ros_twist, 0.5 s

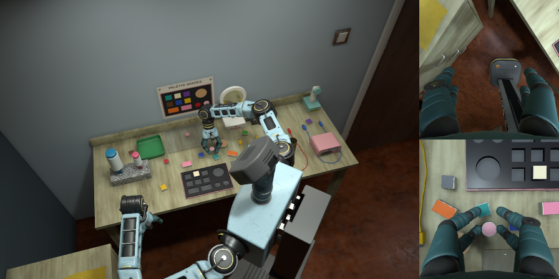R 473 -348 56, -27 28 -92, 71 70 0, 24, tips 19 -20 131, 19 20 131, -19 21 131, -19 -21 131. L 407 240 248, 0 0 -100, 0 -100 0, 112, tips 19 66 131, 19 -66 131, -19 -66 131, -19 66 131. Base. Camera -125 524 1440, 36 -52 -78, -85 -52 -5

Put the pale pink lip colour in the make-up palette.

right_twist: {linear: {x: -0.182, y: 0.146, z: 0.004}, angular: {x: 0.00, y: 0.00, z: 0.00}}
right_gripper: {position: 0.024}
right_thumb: {thumb_x: 0.000, thumb_y: 0.000, thumb_z: 0.000}
right_index: {index_x: 0.000, index_y: 0.000, index_z: 0.000}
right_middle: {middle_x: 0.000, middle_y: -0.005, middle_z: 0.001}
right_ring: {ring_x: 0.000, ring_y: 0.000, ring_z: 0.000}
left_twist: {linear: {x: 0.000, y: 0.000, z: 0.000}, angular: {x: 0.00, y: 0.00, z: 0.00}}
left_gripper: {position: 0.112}
left_thumb: {thumb_x: 0.000, thumb_y: 0.000, thumb_z: 0.000}
left_index: {index_x: 0.000, index_y: 0.000, index_z: 0.000}
left_middle: {middle_x: 0.000, middle_y: 0.000, middle_z: 0.000}
left_ring: {ring_x: 0.000, ring_y: 0.000, ring_z: 0.000}
cmd_vel: {linear: {x: 0.000, y: 0.000}, angular: {z: 0.000}}
